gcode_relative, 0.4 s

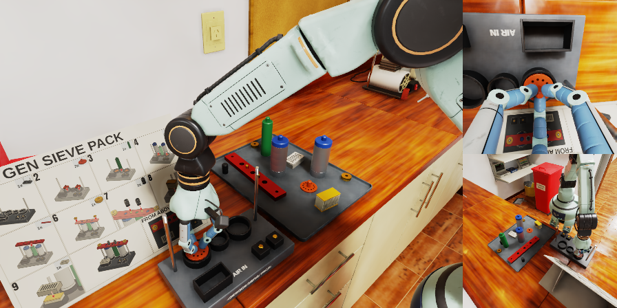R 452 330 79, -6 12 -99, 57 82 7, 6, tips 0 -12 146, 9 5 146, -9 5 147. Base. Camera 98 545 570, 62 -56 -55, -68 -73 -2

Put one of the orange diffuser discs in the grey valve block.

G91 G1 X0.2 Y0.1 Z-10.0 A0.0 B0.0 C0.0 S0.0
M100 (index) 1.1 -0.5 0.3
M100 (middle) -1.1 -0.5 0.3
